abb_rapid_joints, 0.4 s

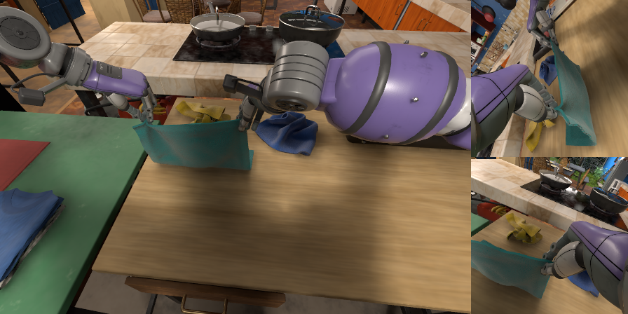R joints 107 36 -82 115 -135 75 -90, 542 -17 993, 8 28 -96, 100 -6 6, 0, tips 17 40 125, 26 51 126, 3 49 125, -13 47 121. L joints 124 62 -100 95 119 -49 -57, 554 210 1007, 24 -3 -97, -25 96 -9, 0, tips 15 -40 125, 21 -55 127, 5 -45 124, -13 -47 122. Torso joints 425. Base. Head 0 49. Camera 167 0 1304, 66 0 -75, 0 -100 0
T_ROB_R: MoveAbsJ [106.7,36.3,-82.3,114.6,-135.2,74.8,-90.0], vmax, fine, tool0;
T_ROB_R: g_MoveTo 0.0;
T_ROB_R: Set_thumb [16.7,40.4,125.4];
T_ROB_R: Set_index [26.0,50.6,125.8];
T_ROB_R: Set_middle [3.1,49.3,124.8];
T_ROB_R: Set_ring [-12.8,46.9,121.1];
T_ROB_L: MoveAbsJ [124.2,61.7,-100.2,95.1,118.8,-48.5,-56.5], vmax, fine, tool0;
T_ROB_L: g_MoveTo 0.0;
T_ROB_L: Set_thumb [15.0,-40.1,125.3];
T_ROB_L: Set_index [21.4,-55.0,126.7];
T_ROB_L: Set_middle [4.7,-45.5,124.0];
T_ROB_L: Set_ring [-12.5,-47.0,121.8];
Set_torso [425.3];
Set_base [0.0,0.0,0.0];
Set_head [0.1,48.7];

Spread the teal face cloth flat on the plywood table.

T_ROB_R: MoveAbsJ [103.2,36.7,-85.3,120.9,-142.5,77.8,-84.7], vmax, fine, tool0;
T_ROB_R: Set_thumb [17.5,65.9,114.4];
T_ROB_R: Set_index [19.2,35.4,119.8];
T_ROB_R: Set_middle [4.1,44.0,121.8];
T_ROB_R: Set_ring [-12.8,47.2,121.1];
T_ROB_L: MoveAbsJ [121.0,66.2,-101.6,101.5,117.5,-45.2,-57.8], vmax, fine, tool0;
T_ROB_L: Set_thumb [17.2,-65.6,114.6];
T_ROB_L: Set_index [19.7,-37.6,119.6];
T_ROB_L: Set_middle [4.8,-42.3,122.2];
T_ROB_L: Set_ring [-12.5,-47.4,121.7];
Set_torso [426.4];
Set_base [0.0,-0.2,0.0];
